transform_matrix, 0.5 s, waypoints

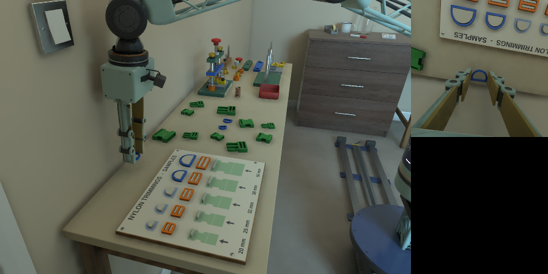R 985 534 63, 7 0 -100, -5 100 0, 40. Camera 605 1148 484, 24 -84 -48, -96 -28 1
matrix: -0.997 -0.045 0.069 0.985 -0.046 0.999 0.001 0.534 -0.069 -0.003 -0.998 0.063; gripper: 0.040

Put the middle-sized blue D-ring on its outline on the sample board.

matrix: -0.794 -0.607 0.041 0.960 -0.607 0.795 0.002 0.549 -0.034 -0.023 -0.999 0.070; gripper: 0.035
